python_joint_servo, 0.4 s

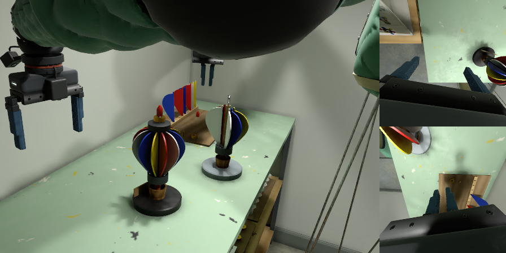R joints 97 30 -121 110 85 -63 -39, 681 -64 267, 1 -3 -100, 87 49 -1, 16. L joints -4 80 -9 111 77 -82 22, 580 622 290, 0 0 -100, 0 -100 0, 110. Torso joints 928. Base. Camera 14 947 547, 55 -76 -35, -80 -60 6
right.servo_j([1.695, 0.526, -2.120, 1.926, 1.477, -1.102, -0.683])
right.gripper.move(0.016)
left.servo_j([-0.063, 1.403, -0.148, 1.943, 1.335, -1.434, 0.392])
left.gripper.move(0.110)
torso.move(0.928)
base.move(0.000, 0.000, 0.000)

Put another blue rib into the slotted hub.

right.servo_j([1.628, 0.496, -2.091, 1.637, 1.577, -1.118, -0.204])
left.servo_j([-0.063, 1.402, -0.150, 1.943, 1.333, -1.433, 0.391])
torso.move(0.930)
